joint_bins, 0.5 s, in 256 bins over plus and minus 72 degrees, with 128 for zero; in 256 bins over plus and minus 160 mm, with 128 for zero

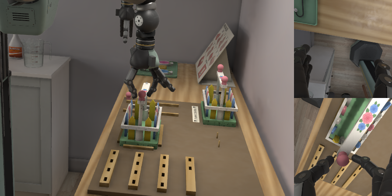R joints 114 59 -120 110 -77 8 109, 485 -350 200, 0 0 -100, 88 48 0, 35, tips 0 -28 145, 23 100 132, 0 26 146, -23 101 131. L joints 144 74 -145 120 -81 9 -140, 407 425 228, 0 0 -100, 0 -100 0, 126, tips 0 76 145, 23 -74 147, 0 -74 147, -23 -74 147. Torso joints 803. Base. Camera 451 -1675 631, 4 95 -32, 100 -2 7

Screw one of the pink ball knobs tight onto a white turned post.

128 128 128 128 128 128 131 50 128 133 128 128 128 128 128 123 128 128 128 128 128 128 128 128 128 128 128 255 128 128 128 128 128 128 128 128 128 128 128 128 128 128 128 128
